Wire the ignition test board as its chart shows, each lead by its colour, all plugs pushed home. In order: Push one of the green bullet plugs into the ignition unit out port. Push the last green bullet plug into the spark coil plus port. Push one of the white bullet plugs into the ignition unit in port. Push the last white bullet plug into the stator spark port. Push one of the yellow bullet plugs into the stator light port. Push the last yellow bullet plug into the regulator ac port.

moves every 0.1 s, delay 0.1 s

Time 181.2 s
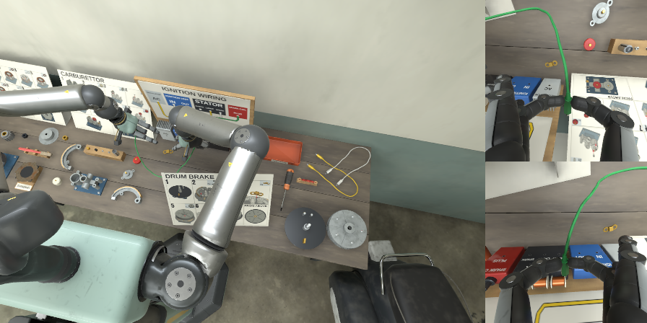C567 R450757375496599514401495513006t500485628i523585642m500509630r477583643e501652324 L390751387509599513404505526007t500516628i523411640m500491630r477423645e319648350

R560517492501500500500i500497501e536506478 L544524494t500492496m500513492e542514513
R559524491501501500500t500508495i500495502r500497501e535512477 L544524495t500493496m500511493
R555529490i500494503r500497501e531519478 L542524495500501500500t500494497m500510494
R552532490501501500500e530528477 L541525494500501499500t500495498m500508496
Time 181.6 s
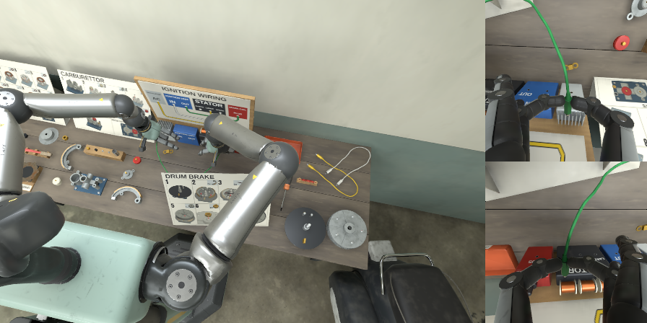C567 R476765371496599515401494513006t500486628i523581643m500509630r477580644e519654314 L410762385509599513404505527007t500516628i523411640m500491630r477423645e337655356

R543535491501501500500 L539526494t500496498m500507496
R535537492 L538528494501501499500t500495497m500508495
R522532495 L534532493t500494497m500510494
R512521497e504523495 L528531495t500493497m500512493
